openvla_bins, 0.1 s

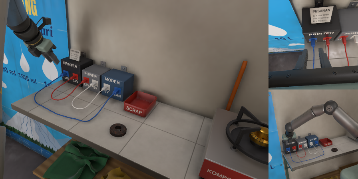R -352 -127 853, 19 48 85, 89 28 -36, 28. Camera 464, 8 -87 -48

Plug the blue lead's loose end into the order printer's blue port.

125 124 117 129 128 128 64
